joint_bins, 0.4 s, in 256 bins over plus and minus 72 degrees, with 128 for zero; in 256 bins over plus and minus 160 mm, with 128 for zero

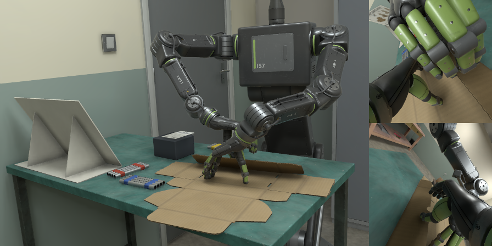R joints 97 25 -140 93 45 22 25, 460 -6 69, 19 36 -91, -6 93 36, 60, tips 18 9 125, 21 84 125, 4 84 125, -12 85 122, -28 87 109. L joints 58 2 -52 42 79 -71 -76, 553 -24 15, 4 -3 -100, 13 99 -2, 96, tips 16 11 123, 21 -106 124, 4 -106 125, -13 -107 121, -28 -104 102. Torso joints 423. Base. Camera 1549 375 399, -86 -46 -19, -46 88 -6

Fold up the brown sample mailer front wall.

128 128 128 128 128 128 128 169 123 129 128 128 128 128 128 128 128 128 128 128 128 128 128 128 128 128 128 128 128 128 231 128 128 128 128 128 128 128 128 128 128 128 128 128 128 128 128 128 128 128
